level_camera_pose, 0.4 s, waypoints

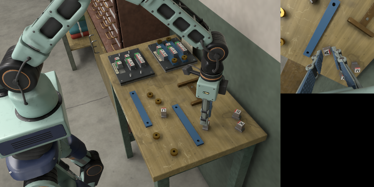R 162 702 623, -1 100 1, 41 -1 91, 30. Base. Camera 1622, -6 68 73, 100 9 0
R540675406499600501541499591030 B500500500

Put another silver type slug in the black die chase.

R540677406500600501541499591030
